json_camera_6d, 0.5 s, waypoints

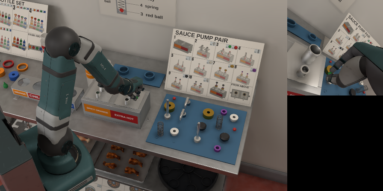R -30 3 1646, 12 62 78, 58 -68 45, 0, tips 15 36 125, 16 58 126, 6 44 68. Base. Camera 1350, -3 -70 -71
{"arm": {"position": [-0.030, 0.003, 1.646], "rotation": [-0.802, -0.400, 0.443, 0.584, -0.679, 0.445], "gripper": 0.000, "thumb": [0.015, 0.036, 0.125], "index": [0.016, 0.058, 0.126], "middle": [0.006, 0.044, 0.068]}, "base": [0.000, 0.000, 0.000]}

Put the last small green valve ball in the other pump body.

{"arm": {"position": [-0.073, 0.001, 1.681], "rotation": [-0.860, -0.342, 0.377, 0.498, -0.721, 0.482], "gripper": 0.000, "thumb": [0.016, 0.042, 0.123], "index": [0.017, 0.052, 0.124], "middle": [0.006, 0.044, 0.068]}, "base": [0.000, 0.000, 0.000]}
